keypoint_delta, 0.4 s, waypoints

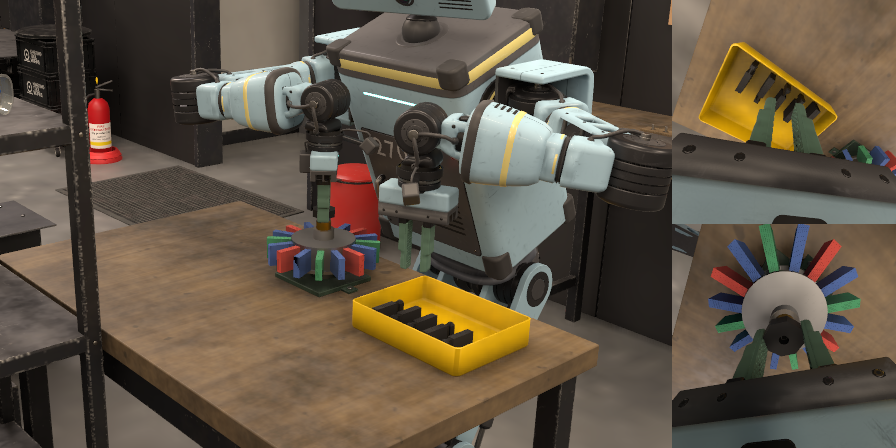R -12 548 1683, 0 100 1, -3 1 -100, 40. L 132 524 1371, 0 100 0, -90 0 44, 21. Base. Camera 682, 1 32 95, 100 -2 0

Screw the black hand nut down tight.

R500500501540501466460499530 L500500498501499503501500503 B500500500
